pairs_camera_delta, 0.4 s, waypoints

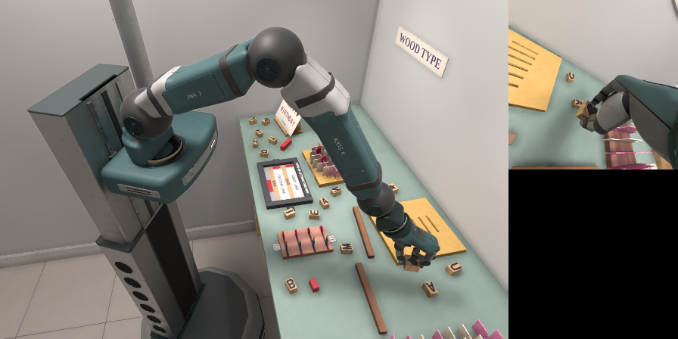R 385 226 788, 8 78 62, 96 11 -27, 15, tips 15 26 124, 15 67 125, 6 45 63. Base. Camera 824, -5 -75 -66

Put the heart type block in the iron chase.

position x=+0 y=+1 z=+0 rotation rx=+0.0 ry=+0.0 rz=+0.1 grip=-15 thumb thumb_x=+1 thumb_y=+17 thumb_z=-4 index index_x=+2 index_y=-17 index_z=-5 middle middle_x=+0 middle_y=+0 middle_z=+0 | base forward=-10 left=+0 turn_left=+0.0
